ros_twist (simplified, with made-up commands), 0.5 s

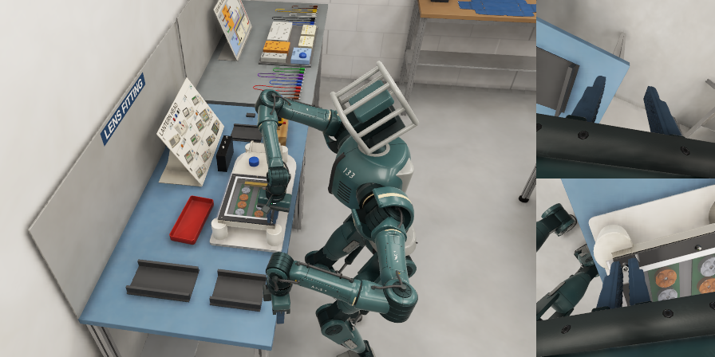R 367 12 116, 11 -2 -99, 95 -28 11, 9. L 399 415 175, 1 -1 -100, 5 100 -1, 50. Base. Camera 497 1136 1364, -8 -73 -68, -99 13 -2

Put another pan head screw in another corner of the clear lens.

right_twist: {linear: {x: 0.002, y: -0.003, z: 0.022}, angular: {x: 0.00, y: 0.00, z: 0.00}}
right_gripper: {position: 0.019}
left_twist: {linear: {x: 0.000, y: 0.000, z: 0.000}, angular: {x: 0.00, y: 0.00, z: 0.00}}
left_gripper: {position: 0.050}
cmd_vel: {linear: {x: 0.000, y: 0.000}, angular: {z: 0.000}}
